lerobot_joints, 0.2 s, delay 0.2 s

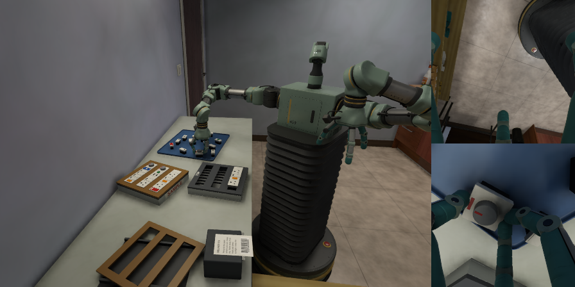R joints 85 80 -96 116 -125 97 51, 373 -434 34, 0 0 -100, -72 70 0, 28, tips 0 -49 148, 6 6 145, -6 6 145. L joints 117 58 -82 121 -114 139 -75, 356 278 295, 0 0 -100, 0 -100 0, 142, tips 0 82 147, 71 -41 147, -71 -41 147. Torso joints 323. Base. Camera 1161 496 658, -62 -65 -43, -72 70 -1
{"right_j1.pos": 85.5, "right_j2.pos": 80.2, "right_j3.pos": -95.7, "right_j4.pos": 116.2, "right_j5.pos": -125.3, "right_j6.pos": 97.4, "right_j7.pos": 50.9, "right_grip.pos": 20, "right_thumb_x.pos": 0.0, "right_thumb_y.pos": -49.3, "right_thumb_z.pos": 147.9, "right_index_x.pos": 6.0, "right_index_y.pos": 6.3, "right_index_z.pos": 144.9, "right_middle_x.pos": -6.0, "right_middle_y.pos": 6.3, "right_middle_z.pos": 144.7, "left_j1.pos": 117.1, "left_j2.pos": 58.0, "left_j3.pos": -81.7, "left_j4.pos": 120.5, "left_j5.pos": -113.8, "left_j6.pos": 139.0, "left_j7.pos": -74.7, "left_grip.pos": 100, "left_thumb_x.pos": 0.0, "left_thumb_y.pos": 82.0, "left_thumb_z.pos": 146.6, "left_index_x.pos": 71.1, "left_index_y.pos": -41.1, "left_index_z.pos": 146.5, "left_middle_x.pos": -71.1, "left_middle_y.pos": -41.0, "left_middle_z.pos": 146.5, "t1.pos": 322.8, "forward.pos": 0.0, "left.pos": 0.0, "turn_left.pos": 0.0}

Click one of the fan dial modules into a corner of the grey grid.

{"right_j1.pos": 86.2, "right_j2.pos": 80.4, "right_j3.pos": -95.3, "right_j4.pos": 116.4, "right_j5.pos": -125.2, "right_j6.pos": 98.7, "right_j7.pos": 50.3, "right_grip.pos": 9, "right_thumb_x.pos": 0.0, "right_thumb_y.pos": -25.9, "right_thumb_z.pos": 143.7, "right_index_x.pos": -4.8, "right_index_y.pos": -4.1, "right_index_z.pos": 136.0, "right_middle_x.pos": 3.1, "right_middle_y.pos": -3.2, "right_middle_z.pos": 137.6, "left_j1.pos": 117.1, "left_j2.pos": 58.0, "left_j3.pos": -81.7, "left_j4.pos": 120.5, "left_j5.pos": -113.8, "left_j6.pos": 139.0, "left_j7.pos": -74.7, "left_grip.pos": 100, "left_thumb_x.pos": 0.0, "left_thumb_y.pos": 82.0, "left_thumb_z.pos": 146.6, "left_index_x.pos": 71.1, "left_index_y.pos": -41.1, "left_index_z.pos": 146.5, "left_middle_x.pos": -71.1, "left_middle_y.pos": -41.0, "left_middle_z.pos": 146.5, "t1.pos": 322.8, "forward.pos": 0.0, "left.pos": 0.0, "turn_left.pos": 0.0}
